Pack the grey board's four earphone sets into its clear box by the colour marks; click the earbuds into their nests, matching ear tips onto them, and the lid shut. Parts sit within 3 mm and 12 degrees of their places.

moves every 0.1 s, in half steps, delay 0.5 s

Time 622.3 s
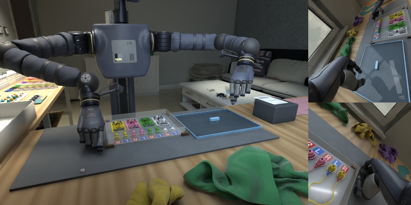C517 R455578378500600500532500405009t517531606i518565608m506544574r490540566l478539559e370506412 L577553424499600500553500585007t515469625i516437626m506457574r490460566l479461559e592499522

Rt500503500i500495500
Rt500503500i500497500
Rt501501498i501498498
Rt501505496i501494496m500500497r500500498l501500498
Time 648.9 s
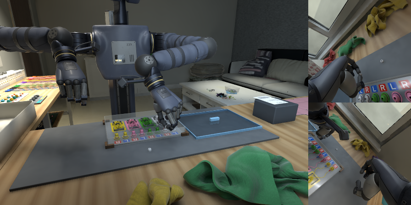C517 R443543381500600500555500416011t518528607i517566608m506543574r490540566l479539560e351492423 L510565389515598515438498578000t518464606i519445608m506455563r490457556l478459551e550505451

Re500504500
L499500501
hold
hold
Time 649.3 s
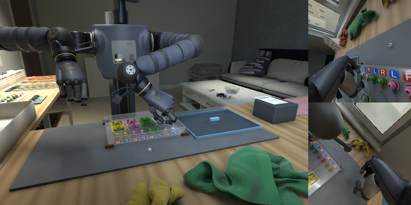C517 R443543381500600500555500416011t518528607i517566608m506543574r490540566l479539560e351491423 L509568402522589539413499550000t518464606i519444607m506455564r490457556l478459551e537502445

hold
hold
hold
hold
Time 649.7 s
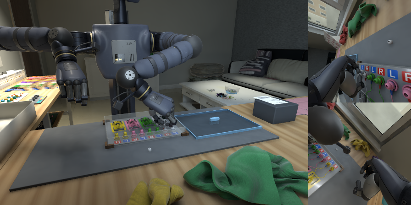C517 R443543381500600500555500417011t518528607i517566608m506543574r490540566l479539560e351492423 L509570403522588541412499548000t517464606i519444608m506455564r490457557l478458552e535503445

L499506499e494494497
L498510496e490492496
L498510496e490490496
L501508499e494490497
L501506501
L500504503
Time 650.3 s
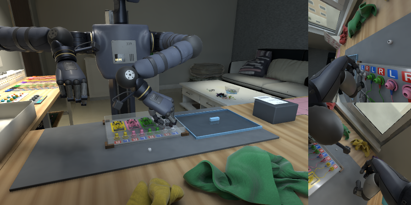C517 R443543381500600500555500416011t518528607i517566608m506543574r490540566l479539560e351492423 L509570403522588541412499548000t517464606i519444608m506455564r490457557l478458552e535503445

hold
L501502501t501497499i500504499m500500501
L502502504i500504498m500500502r500501501l501501501
L503502506t501496498
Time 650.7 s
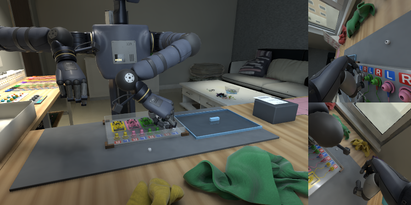C517 R443543381500600500555500416011t518528607i517566608m506543574r490540566l479539560e351492423 L509572402522588541412500548000t517464607i519444608m506455564r490457557l478458552e534501444

L503502506492500506500i501505498
L503502506482498511500m500500499
L503502506474500514500r500499499l500499499
L503502506472500515500
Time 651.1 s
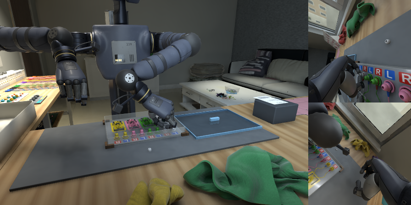C517 R443543381500600500555500416011t518528607i517566608m506543574r490540566l479539560e351492423 L509572403522589541412500548000t518465607i519444608m506455564r490457557l478459552e534501444

L504500504472500515500
L503500503472498515500
L502502504472498515500
L500502503475500515500e532498519
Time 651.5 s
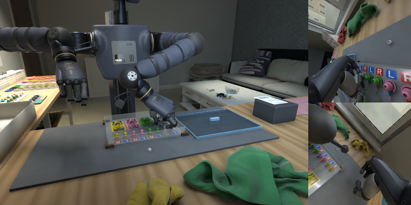C517 R443543381500600500555500417011t518528607i517566608m506543574r490540566l479539560e351492423 L509572403517593533412499548000t518465607i519444608m506455565r490458558l479459553e538500445

Re500496500 L500502500482500511500
L500504500488500508500
hold
L499502499
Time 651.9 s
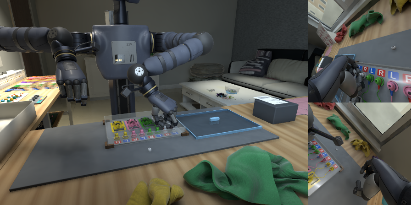C517 R443543381500600500555500417011t518528607i517566608m506543574r490540566l479539560e351492423 L509573403506599513412500547000t518465607i519444608m506455565r490457557l478459552e547500449

L499504499
L497504497
hold
L498504496
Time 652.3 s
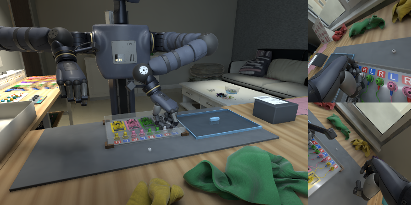C517 R443543381500600500555500417011t518528607i517566608m506543574r490540566l479539560e351492423 L509573403499600500412499548000t518465607i519444608m506455565r490457557l478459552e553501453

hold
hold
hold
hold
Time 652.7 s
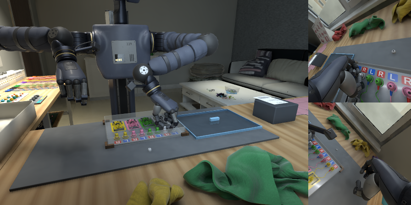C517 R443543381500600500555500417011t518528607i517566608m506543574r490540566l479539560e351492423 L509573403499600500412499548000t517465607i519444608m506455565r490457557l478459552e553501453

hold
L500500500
hold
hold
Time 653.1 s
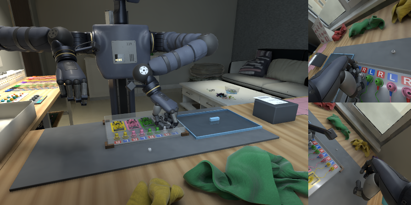C517 R443543381500600500555500417011t518528607i517566608m506543574r490540566l479539560e351492423 L509574402499600500412499548000t517465607i519444608m506455565r490457557l478459552e553501453

hold
L500500500
hold
hold
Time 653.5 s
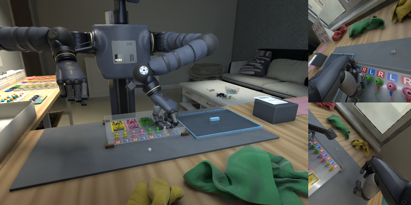C517 R443543381500600500555500417011t518528607i517566608m506543574r490540566l479539560e351492423 L509573402499600500412499548000t517465607i519444608m506455565r490457557l478459552e553501453

hold
Lt501497499i501503498
Lt500499500i500501500
Lt500501500i500499500
Lt500503500i500497500
Lt500504501i499496500
Lt500505500i499494500
Lt500504500i499493499m500501505r500501504l501502503
Lm500500506l500501503
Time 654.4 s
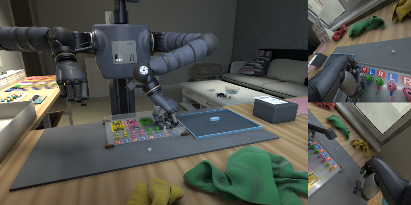C517 R443543381500600500555500416011t518528607i517566608m506543574r490540566l479539560e351492423 L509573402499600500412499548001t517465607i519444608m506455565r490457557l478459552e553501453

Lm500500506r500501504l501503504
Li500499500m500500505r500500503l501502503
Ll501501503
Lr500500502
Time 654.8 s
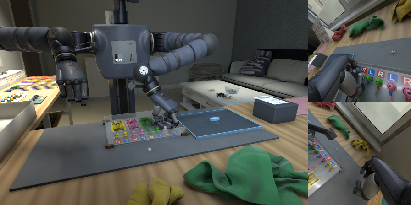C517 R443543381500600500555500416011t518528607i517566608m506543574r490540566l479539560e351492423 L509574402499600500412499548007t517469607i518440608m506455565r490457557l478459552e553501453

Lm500500501r500500502
Ll500500501
Ll500500501
L500496500r500501501
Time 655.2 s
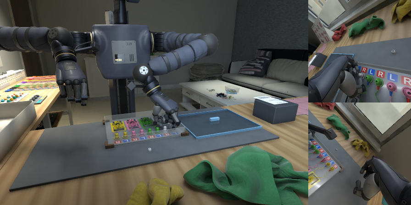C517 R443543381500600500555500416011t518528607i517566608m506543574r490540566l479539560e351492423 L509574402499600500412499548011t517471607i518434607m506456572r490459562l479462556e553501453

L499480499l500499501
L497464494500502500500r500501501
L491456481500514500500
L483460460500530500500
L467478423500554500500e484476491
L456494394500574500500e475488485
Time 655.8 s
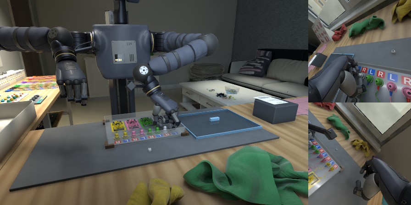C517 R443543381500600500555500416011t518528607i517566608m506543574r490540566l479539560e351492423 L509573402499600500412499548011t517472607i518434607m506456574r490459565l479461559e553501453

L451502384497582500500e475504485
L458508398497574500500e477514487
L473524437497548500500e480520487
L488534472499522501500
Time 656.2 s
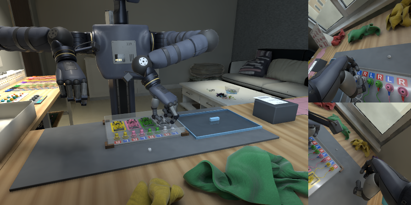C517 R443543381500600500555500416011t518528607i517566608m506543574r490540566l479539560e351492423 L507565398499600501418499557011t517472607i518434607m506456574r490460566l479461560e553497453

L497526492
L499510499
L499502501497500500500
hold
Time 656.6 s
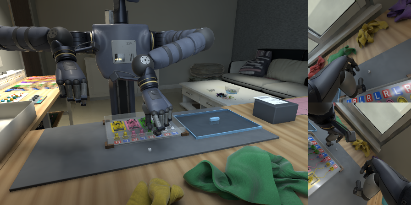C517 R443543381500600500555500416011t518528607i517566608m506543574r490540566l479539560e351491423 L497565375500600501459499591011t517472607i518434607m506456574r490460566l479461560e547496449

hold
hold
hold
L500520500
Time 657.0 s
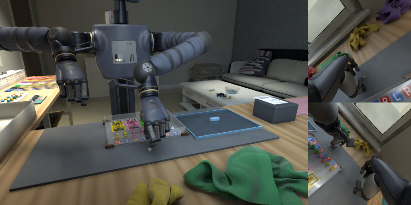C517 R443543381500600500555500417011t518528607i517566608m506543574r490540566l479539560e351492423 L496570372500600501469499595011t517472607i518434607m506456574r490460566l479461560e546499449

L501538499
L501540499
L500530500
L499516501
hold
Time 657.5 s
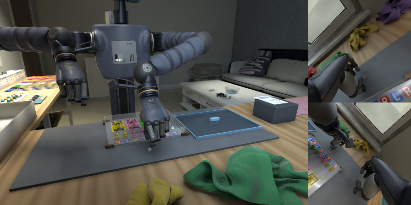C517 R443543381500600500555500416011t518528607i517566608m506543574r490540566l479539560e351492423 L496570372500600500469500595011t517472607i518434607m506456574r490460566l479461560e546499449

hold
Lt500496500i500504501
Lt500495500
L501502501i500505500
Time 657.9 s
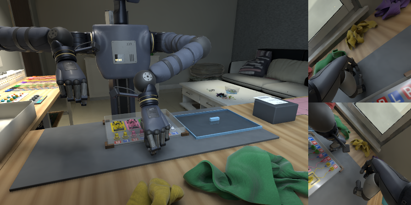C517 R443543381500600500555500416011t518528607i517566608m506543574r490540566l479539560e351492423 L496577372500600500469500595011t517472607i518434607m506456574r490460566l479461560e545504448

Li500505500
Li501505500
Lt500499500i500505500
Lt500498500i500505500
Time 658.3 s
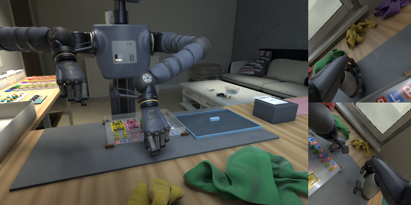C517 R443543381500600500555500417011t518528607i517566608m506543574r490540566l479539560e351492423 L496578372500600500469500595009t517470607i518436608m506456574r490460566l479461560e545504448

Lt500497500i500505500
Lt500497500i500505500
Lt500500499i500502499
Lt501496497i501505497m500500498r500500498l500500498
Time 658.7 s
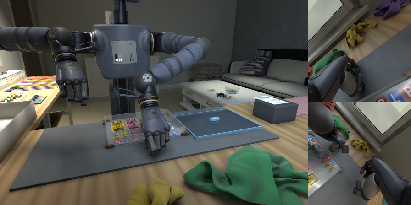C517 R443543381500600500555500416011t518528607i517566608m506543574r490540566l479539560e351492423 L496578372500600500469500595003t517466607i518440608m506456574r490460566l479461560e545504448

Lt501493495i502508495m500500497r500500497
Lt501492495m500500497l501500497
Lt501491495i502509495m500500497r500500497
Lm500500497r500500497l501499498
Lt501492496i501509495m500500497l500500498
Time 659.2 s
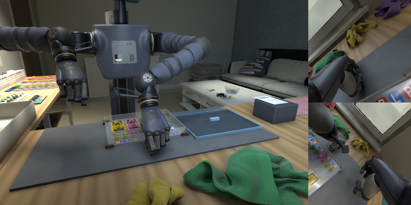C517 R443543381500600500555500416011t518528607i517566608m506543574r490540566l479539560e351492423 L496578372500600500469500595000t517465607i518443609m506456574r490460566l479461560e545504448

Lm500500497r500500497l500500498
L500500500
L500490500t501494498i501507497m500500497r500499497l500499498
L500476500t501495498i501506497m500500497l500499498e504482501
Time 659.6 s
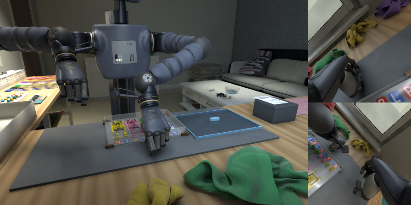C517 R443543381500600500555500417011t518528607i517566608m506543574r490540566l479539560e351492423 L496578372500600500469500595000t518464606i519444608m507456570r490460563l479461557e545504448

L501452501i501505497l500499498e509470502
L505438507501496499500t501496498m500499498r499499498l500499498e507460501
L520446535508476488500i501504498e500458500
L538468565515456475500i500504498r499499499e488464495
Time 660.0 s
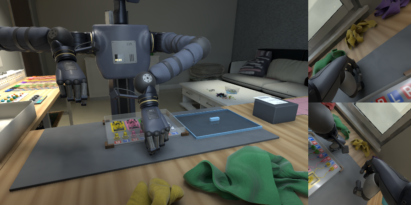C517 R443543381500600500555500416011t518528607i517566608m506543574r490540566l479539560e351492423 L496578372500600500469500595000t517464606i519444607m507456567r491460559l479460554e545504448

L550486587523442467500r500498500e477476490
L558496597528432463500e473488488
L561504599533432465500t500497498r500499500e471498487
L557508591533438470500m500500501
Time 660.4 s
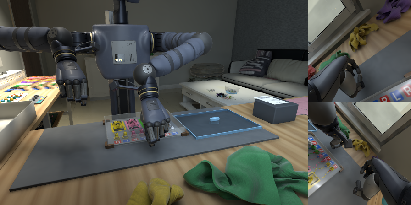C517 R443543381500600500555500417011t518528607i517566608m506543574r490540566l479539560e351491423 L496569372500600500468500595000t518464606i519445608m507456564r490459557l478459552e546499449

L539520561525456479500l500500501
L520532532514478488500
L506524511507492495500r500500501
L502510504
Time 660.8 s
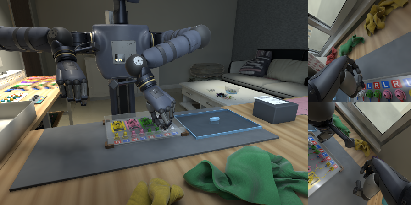C517 R443543381500600500555500416011t518528607i517566608m506543574r490540566l479539560e351492423 L507565390517597518433498574000t518464606i519445608m507455563r490457556l478458551e543493447

hold
hold
hold
hold
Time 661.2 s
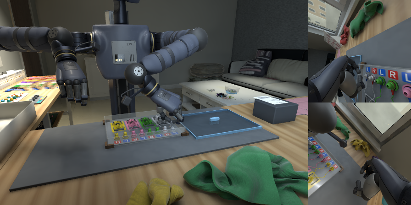C517 R444543381500600500555500417011t518528607i517566608m506543574r490540566l479539560e351492423 L516568404522589540413500549000t518465606i519445608m507455564r490457556l478458552e541497446

hold
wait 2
Re500490500 L500504497
L498508496
L498510496
